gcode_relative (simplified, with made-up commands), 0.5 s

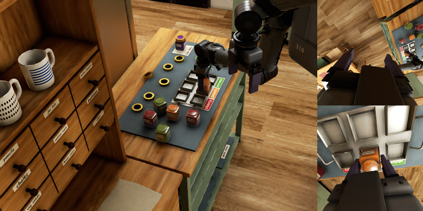R 108 -638 69, -1 0 -100, -76 -65 0, 61. L 316 -54 583, 0 0 -100, 0 -100 0, 94. Base. Camera 887 691 1333, -27 -69 -67, -90 43 -8

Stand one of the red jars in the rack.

T1 G91 G1 X1.0 Y-0.2 Z23.3 A0.0 B0.0 C0.0 S70.4
